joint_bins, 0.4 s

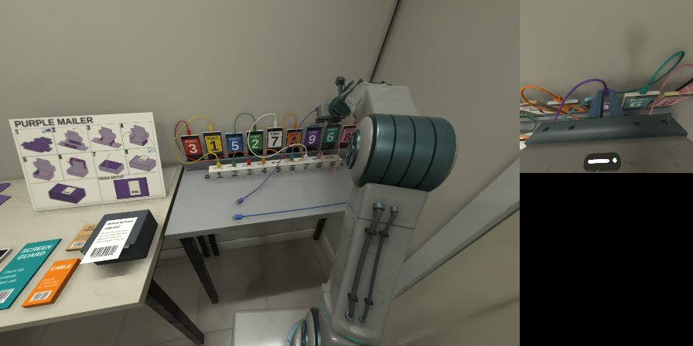R joints 12 17 -7 81 37 39 -45, 709 -129 195, 78 10 -62, 13 -99 0, 11. Torso joints 220. Head -2 38. Camera 10 147 464, 79 -3 -61, -3 -100 0

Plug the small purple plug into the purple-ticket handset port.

128 124 130 137 131 121 124 0 128 128 128
